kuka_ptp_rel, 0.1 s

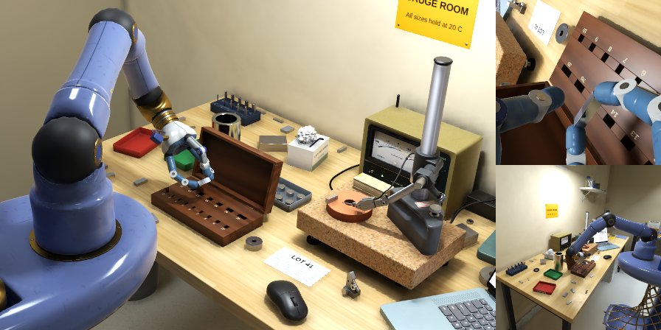R joints -40 67 -2 74 -38 82 -29, 491 142 95, -1 -82 -58, 3 58 -82, 33, tips 0 -22 145, 23 11 146, -24 11 146. Torso joints 573. Base. Camera -498 -943 942, 63 60 -48, 70 -71 3

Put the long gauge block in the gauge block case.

PTP_REL {A1 0.00, A2 1.20, A3 -0.01, A4 -0.89, A5 0.00, A6 -0.23, A7 0.18}
GRIP(18.0)
